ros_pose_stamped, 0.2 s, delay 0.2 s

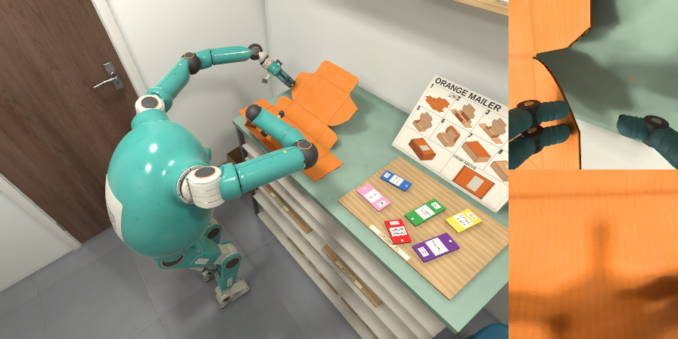R 517 -5 1, 50 -3 -86, -1 -100 3, 126, tips 0 -103 125, 12 103 128, -12 102 128. L 731 190 78, 43 -61 -67, 44 79 -43, 40, tips 0 29 129, 12 -28 130, -12 -28 131. Base. Camera -59 -838 979, 29 59 -75, 82 -56 -12
right_pose: {position: {x: 0.5173, y: -0.0047, z: 0.0011}, orientation: {x: 0.965, y: -0.001, z: 0.261, w: 0.015}}
right_gripper: {position: 0.1261}
right_thumb: {thumb_x: 0.0000, thumb_y: -0.1026, thumb_z: 0.1252}
right_index: {index_x: 0.0115, index_y: 0.1025, index_z: 0.1285}
right_middle: {middle_x: -0.0115, middle_y: 0.1024, middle_z: 0.1283}
left_pose: {position: {x: 0.7309, y: 0.1897, z: 0.0781}, orientation: {x: 0.151, y: 0.900, z: -0.289, w: 0.288}}
left_gripper: {position: 0.0401}
left_thumb: {thumb_x: 0.0000, thumb_y: 0.0291, thumb_z: 0.1293}
left_index: {index_x: 0.0115, index_y: -0.0283, index_z: 0.1303}
left_middle: {middle_x: -0.0115, middle_y: -0.0279, middle_z: 0.1307}
base: {forward: 0.0000, left: 0.0000, turn_left: 0.000}

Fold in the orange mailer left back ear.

right_pose: {position: {x: 0.5171, y: -0.0038, z: -0.0141}, orientation: {x: 0.966, y: -0.004, z: 0.259, w: -0.003}}
right_thumb: {thumb_x: 0.0000, thumb_y: -0.0989, thumb_z: 0.1284}
right_index: {index_x: 0.0115, index_y: 0.1019, index_z: 0.1284}
right_middle: {middle_x: -0.0115, middle_y: 0.0887, middle_z: 0.1371}
left_pose: {position: {x: 0.7230, y: 0.1907, z: 0.0693}, orientation: {x: 0.181, y: 0.895, z: -0.288, w: 0.290}}
left_gripper: {position: 0.0402}
left_thumb: {thumb_x: 0.0000, thumb_y: 0.0292, thumb_z: 0.1292}
left_index: {index_x: 0.0115, index_y: -0.0284, index_z: 0.1302}
left_middle: {middle_x: -0.0115, middle_y: -0.0277, middle_z: 0.1306}
